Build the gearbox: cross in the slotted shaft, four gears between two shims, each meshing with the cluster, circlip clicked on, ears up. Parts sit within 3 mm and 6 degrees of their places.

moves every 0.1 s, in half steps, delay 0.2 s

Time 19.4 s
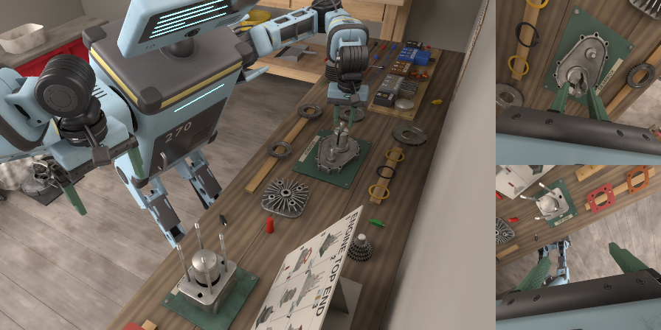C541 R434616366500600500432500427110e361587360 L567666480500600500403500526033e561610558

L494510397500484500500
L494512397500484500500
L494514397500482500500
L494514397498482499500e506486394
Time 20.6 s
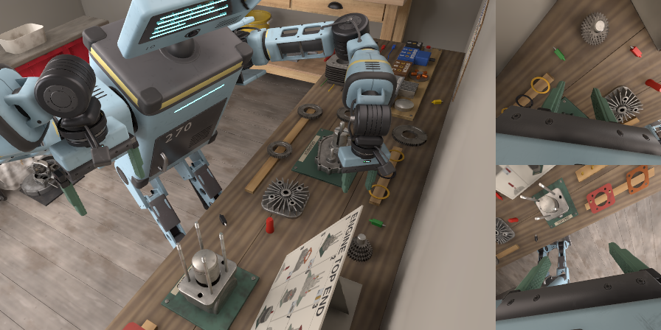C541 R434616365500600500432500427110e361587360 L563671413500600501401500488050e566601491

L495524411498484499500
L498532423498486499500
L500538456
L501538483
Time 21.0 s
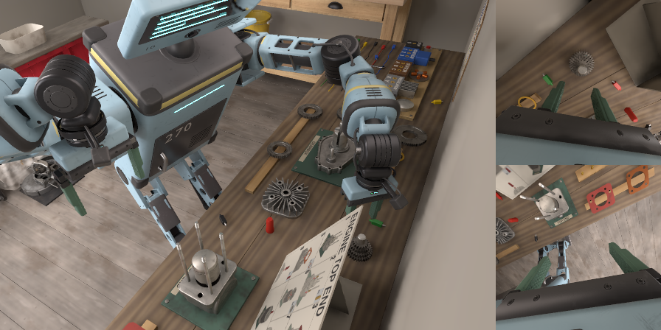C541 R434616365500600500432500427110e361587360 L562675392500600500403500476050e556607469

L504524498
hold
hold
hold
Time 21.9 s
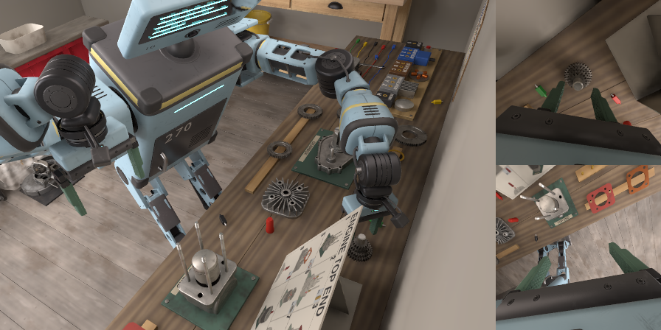C541 R434616365500600500432500427110e361587360 L563683388500600500403500475050e552613463

L500518500
hold
hold
L500500500500500500460
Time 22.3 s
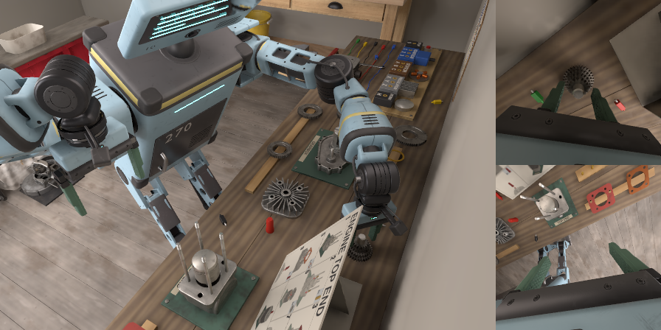C541 R434616365500600500432500427110e361587360 L563688387500600500403500475050e551617462

L502500501500500500460
L502500501500500500462
hold
L500500500
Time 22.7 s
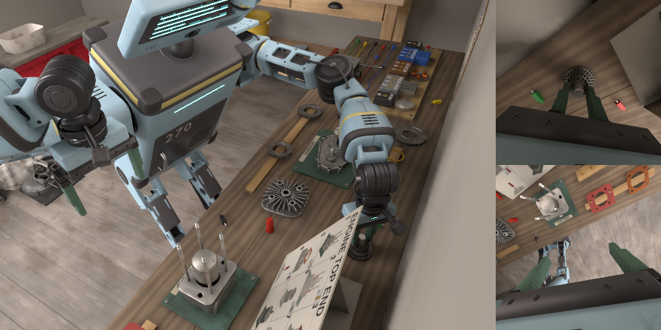C541 R434616365500600500432500427110e361587360 L563688388500600500403500475023e551617462

hold
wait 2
L500482503
L499460507
L498436527
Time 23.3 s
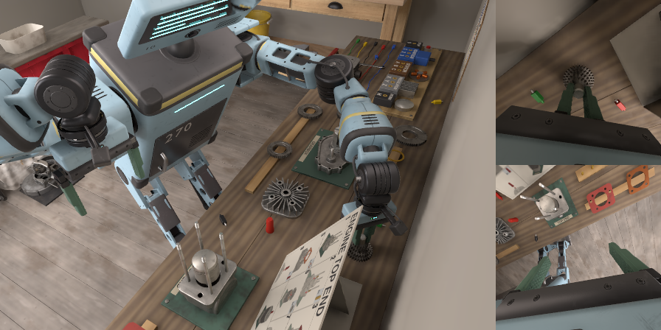C541 R434616365500600500432500427110e361587360 L563688388500600500403500475019e551617462

L495422553
L496428577
L496446593
L495466601e541462598
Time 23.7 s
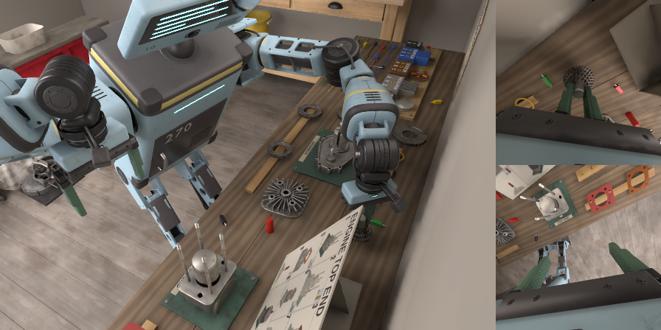C541 R434616365500600500432500427110e361587360 L562675396500600500403500475019e556609469

L494476606e534468600
L492482607e527474600
L494484609e522482603
L494484609e517488609
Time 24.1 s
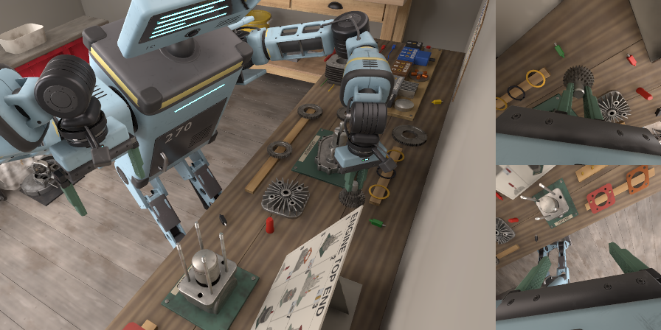C541 R434616365500600500432500427110e361587360 L561669418500600500403500475019e565600491

L494486609e509492606
L492486607
L492484607
L495484604
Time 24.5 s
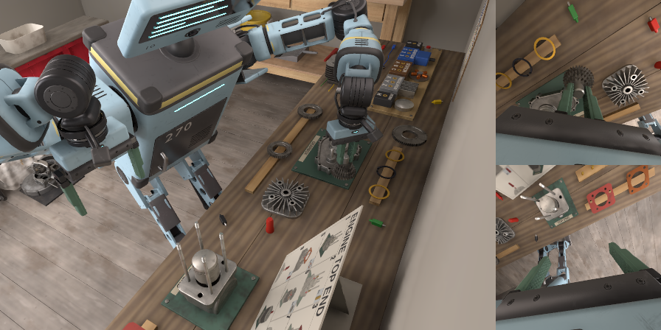C541 R434616365500600500432500427110e360587360 L560666442500600500403500475019e569597514

L494486599
L494490577
L497492552
L500494526
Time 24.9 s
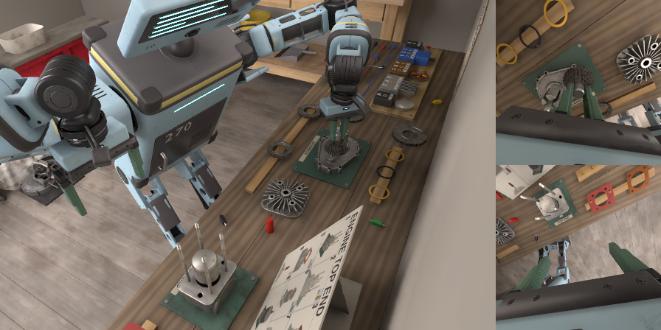C541 R434616365500600500432500427110e360587360 L558664463500600500403500475019e567600537

L499496507
hold
hold
hold
hold
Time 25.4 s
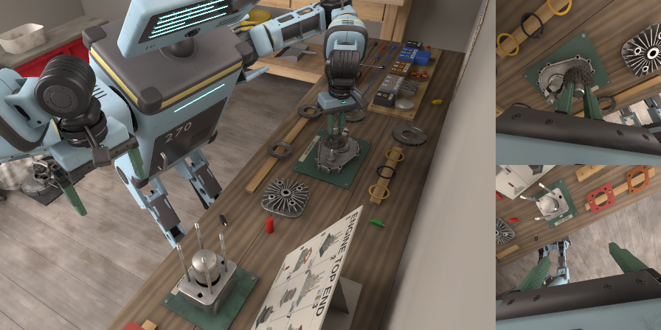C541 R434616365500600500432500427110e360587360 L558663468500600500403500475019e566602544

hold
L499510502
L500522503
L500522503e500502500
L500516500
L500514500
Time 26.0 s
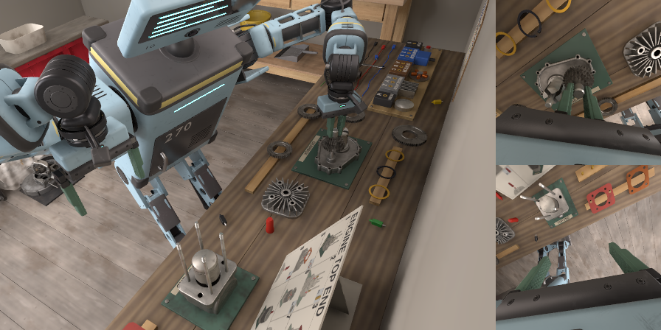C541 R434616365500600500432500427110e360587360 L558667469500600500403500475019e566603544

L500516500
L500520500
L498526499
L498528499
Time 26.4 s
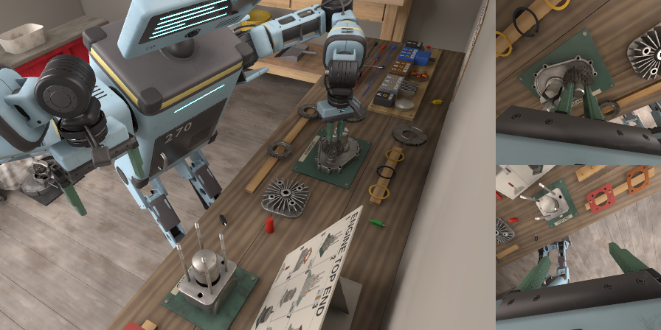C541 R434616365500600500432500427110e361587360 L558671469500600500403500475019e566604544

L498524499
L498512499
hold
hold
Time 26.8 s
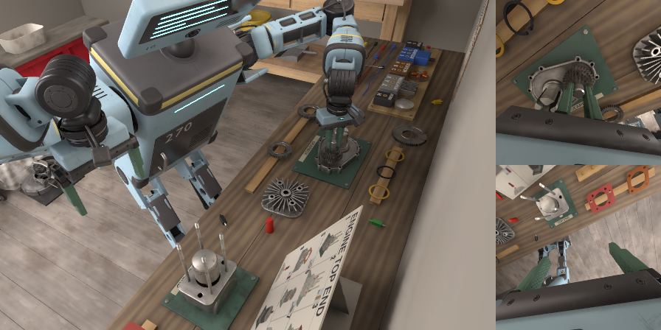C541 R434616365500600500432500427110e361587360 L558677469500600501403500475019e567606543

L498500499499500502519
hold
hold
hold
hold
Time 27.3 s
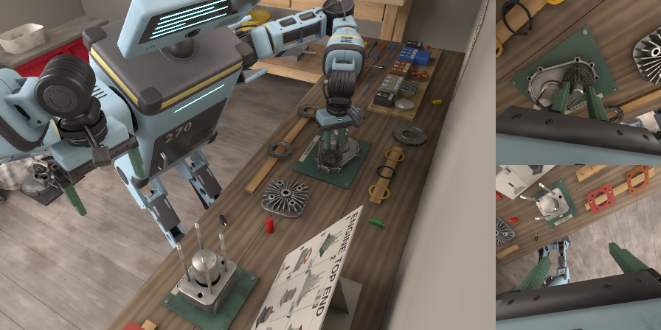C541 R434616365500600500432500427110e361587360 L558678468500600500403500475038e567607543

hold
L500484500
L503464497
L510450488500504500500e498476493
L521450478500510500500
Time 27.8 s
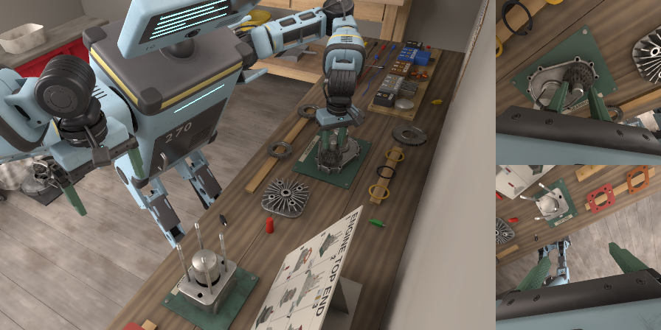C541 R434616365500600500432500427110e361587360 L558676469499600500403500475038e567606543

L529470467500520500500
L536496462500530500540
L542514455500536500540
L545522449500536500538
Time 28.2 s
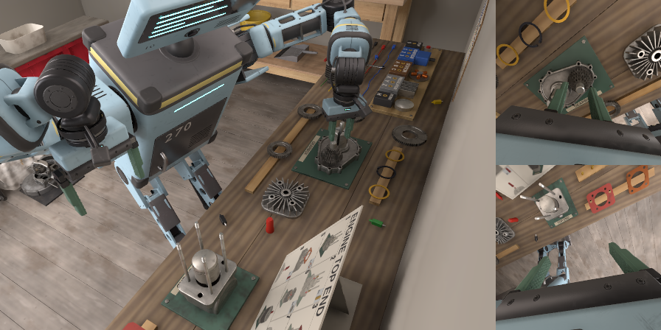C541 R434616365500600500432500427110e361587360 L562667464500600500402500483038e567602540

L546528447500536500500e511504442
L546530450500536500500e509504445
L545530451500536500500e507510447
L545530451498536499500e506512445
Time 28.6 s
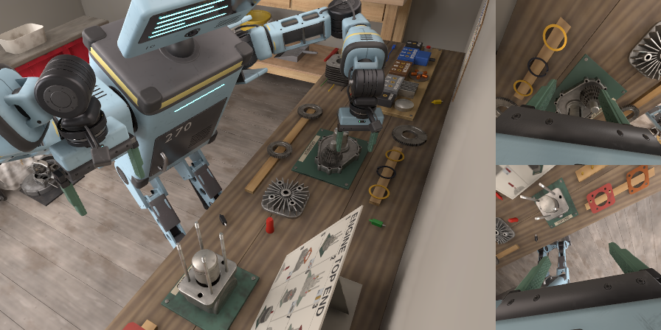C541 R434616365500600500432500427110e361587360 L572671453499600500400499510081e570603529

L545532451498534499500
L545534451498534499500
L536544459500528500500
L526550472500520500500
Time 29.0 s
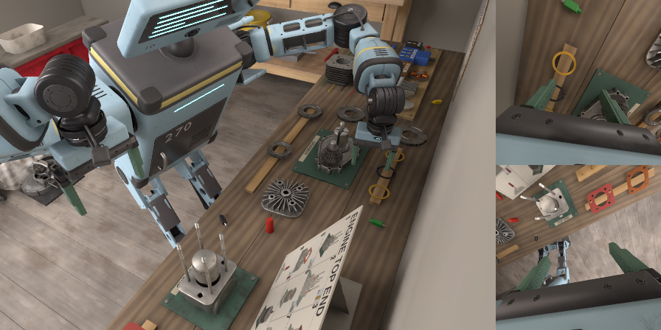C541 R434616365500600500432500427110e361587360 L582678443500600500407500536081e571605516

L513548485498510499500
L505538494498504499500
L501520498
L500506500
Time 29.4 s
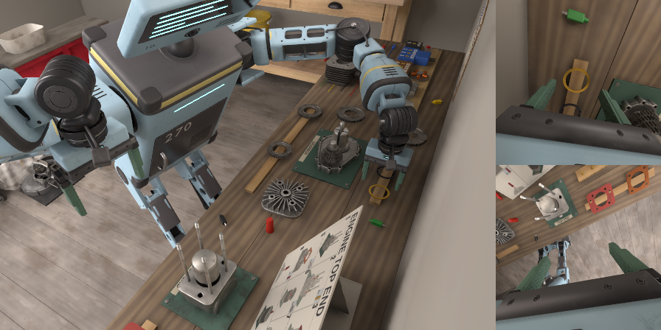C541 R434616365500600500432500427110e361587360 L588688436500600500413499550081e571612508

hold
hold
hold
L503512500
L506522499
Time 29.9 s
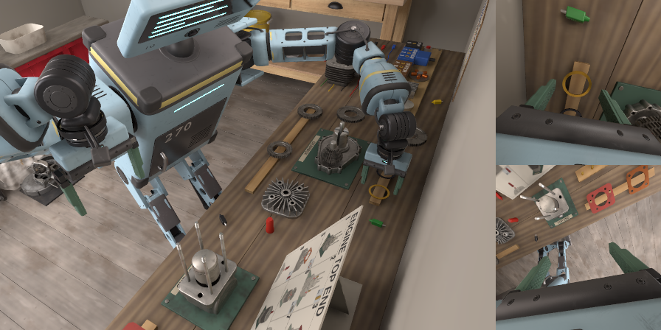C541 R434616365500600500432500427110e360587360 L588690436500600500414500550081e571613507

L503528500
L501526498
L500516500
hold
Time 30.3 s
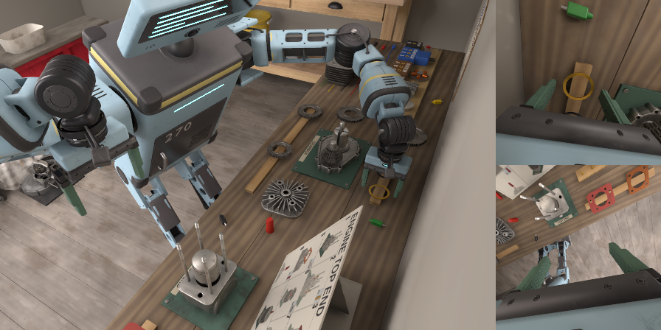C541 R434616365500600500432500427110e360587360 L589694436500600500414500550081e571615506

hold
L500500500500500500462
hold
hold
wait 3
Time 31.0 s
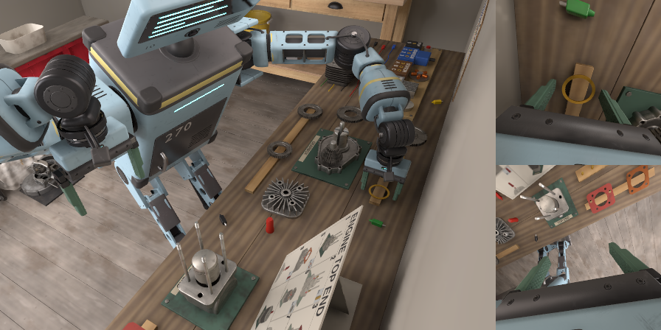C541 R434616365500600500432500427110e360587360 L589696436500600500414500550081e571616506

hold
hold
hold
hold
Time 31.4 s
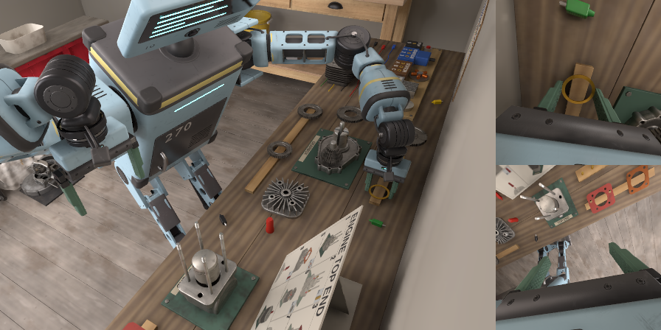C541 R434616365500600500432500427110e360587360 L589696436500600500414500550057e571616506

L499482502
L497462503
L490438512e500462526
L481422523
L471414536
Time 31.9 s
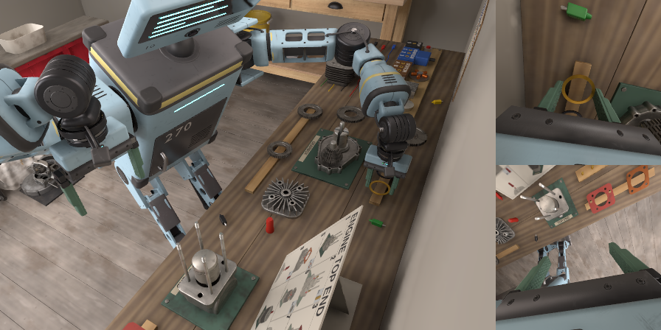C541 R434616365500600500432500427110e361587360 L588691436500600500414500550057e571614507

L463416545
L461420548
L463426545
L472444534e491474539
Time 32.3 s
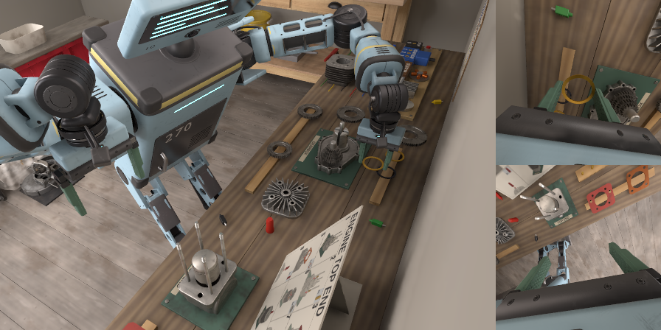C541 R434616365500600500432500427110e361587360 L581673445500600500414500551057e571605518

L482464522
L491482511
L497494503
hold
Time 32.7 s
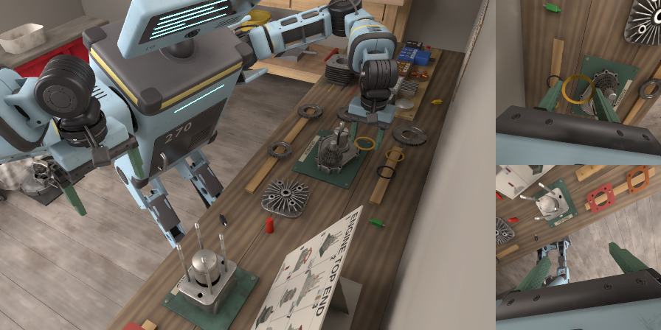C541 R434616365500600500432500427110e361587360 L576662451500600500414500551057e569600527

hold
B497502500
B488508500
B475517500
B464524500
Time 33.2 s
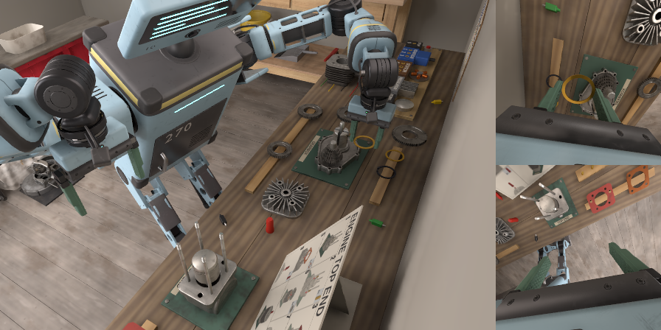C541 R434616365500600500432500427110e360587361 L575662451500600500414500551057e569600528

B458528501
B457529501
B461527500
B469522500
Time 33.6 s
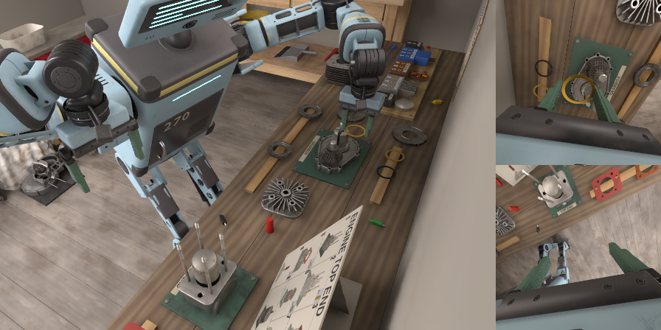C541 R430616382500600500432500427110e357587377 L571662468500600500414500550057e565600544

B480513500
B492505500
hold
hold
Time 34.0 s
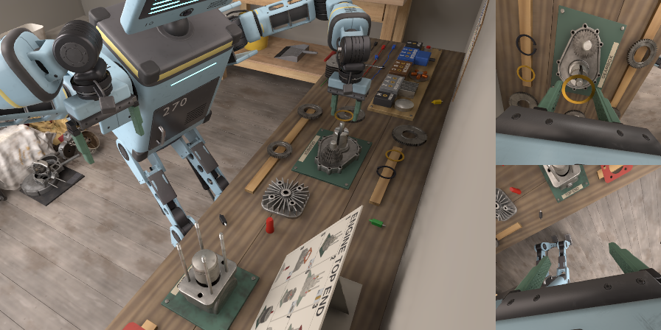C541 R426616400500600500432500427110e353587393 L568661486500600499414500550057e561600561

hold
hold
hold
hold
